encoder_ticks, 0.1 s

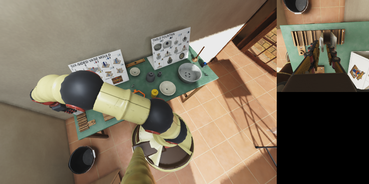R joints -61 31 26 71 0 51 -38, 358 601 141, 0 1 -100, 99 16 0, 21. Torso joints 255. Camera 34 184 903, 40 -11 -91, -26 -97 1
1351,2400,2343,2860,2051,2629,1614,21,255

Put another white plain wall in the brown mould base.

1350,2419,2354,2857,2050,2603,1615,21,255
